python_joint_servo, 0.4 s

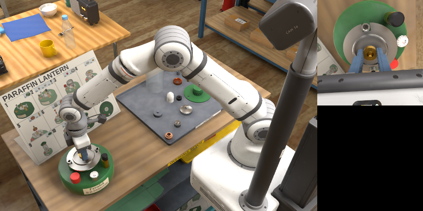R joints -52 41 91 0 48 -27, 426 466 126, 0 0 -100, -98 19 0, 27. Torso joints 559. Base. Camera -321 721 1074, 56 -45 -69, -63 -78 0
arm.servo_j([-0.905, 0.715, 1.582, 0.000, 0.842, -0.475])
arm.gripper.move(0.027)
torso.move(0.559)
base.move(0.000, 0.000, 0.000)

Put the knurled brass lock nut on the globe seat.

arm.servo_j([-0.904, 0.728, 1.575, 0.002, 0.844, 0.426])
arm.gripper.move(0.000)
